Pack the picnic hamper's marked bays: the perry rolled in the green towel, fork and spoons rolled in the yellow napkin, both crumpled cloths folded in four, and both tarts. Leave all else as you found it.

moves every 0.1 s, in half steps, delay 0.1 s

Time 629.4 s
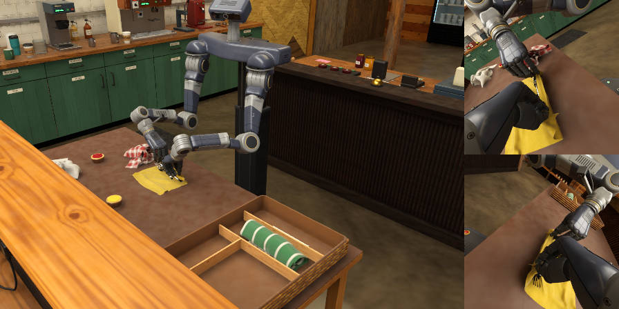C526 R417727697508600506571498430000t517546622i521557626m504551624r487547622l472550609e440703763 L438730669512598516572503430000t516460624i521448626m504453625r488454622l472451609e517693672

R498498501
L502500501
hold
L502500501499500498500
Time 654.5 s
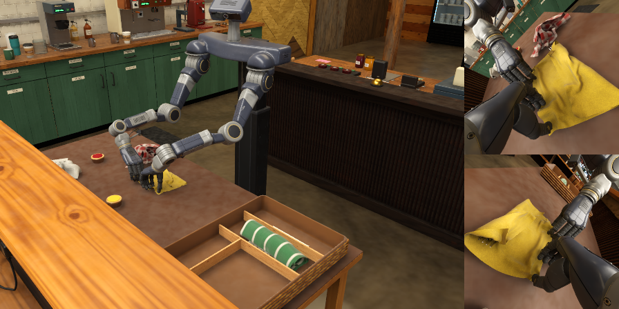C526 R391737672498600497571499430030t515524625i521568625m504569625r488569622l472571609e420687747 L416737646497600498572501430034t515481625i521432625m504431626r487431622l472429609e499678665

R504502499499500498500t501507498i500497499m500498499r500494500l500496500 L498506507502500501500t502476493i500513496m500509497r500508500l500508500
R504502499t503523493i500489497m500494498r500495500l500495500 L498506507t504463485i500521493m500512496r500506500l501507500
R506502498t504534486i499483494m500491496r500496500l500495500 L500504506t504467486i500518494
R506500498t503523491i500488496m500493498 L500500506t502484493i499511497m500507499r500504500l500504500
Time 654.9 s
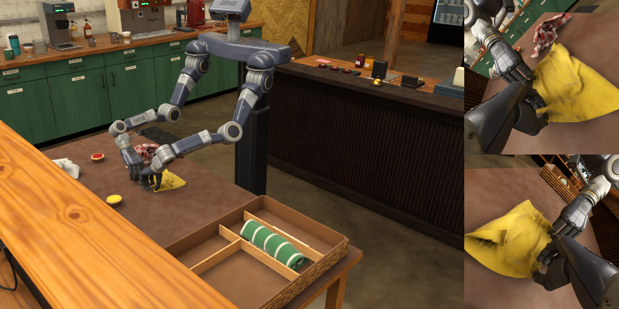C526 R391737671499600497571499430006t516540621i521559623m504563624r488562622l472564609e420687746 L415737647496600499571502430000t515456619i521444622m504443622r487440622l472438609e499678666

R506498500t501508498i500494499r500497500l500497500 Lt502492497i499509498m500502500r500504500l500504500
R504498501t501500501i500496499m500501501r500497500l500497500 L500500506t502498500i499506499m500501501r500505500l500504500
Rt500496503i500496500m500501502r500496500l500497500 Lt502502502i500505500r500505500l500504500
Rt500495503i500497500r500496500l500497500 L501502504t502504503i500504500m500500502l500504500
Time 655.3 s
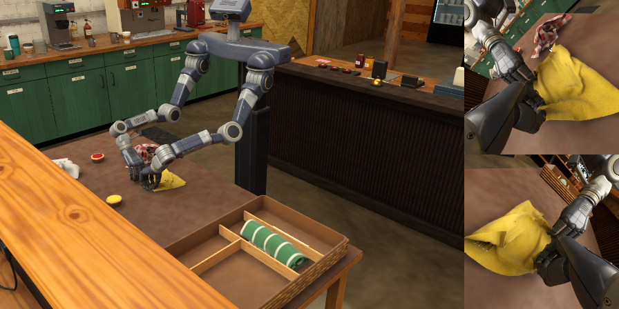C526 R392737671499600496571498430000t516547619i521559624m504558623r488559622l472561609e420687746 L414737648496600499571502430000t514456619i521444623m504446623r487444622l472442609e498678666

Rt500494502i500499500l500497500 Lt501505502i500502500r500503500
R502500501t500496501r500497500l500497500 L502504501500500500500t501504502r500503500l500503500
Rt500496502i500500501 Li500500501
Rt500497502i500501501 L504502501t500503501l500502500
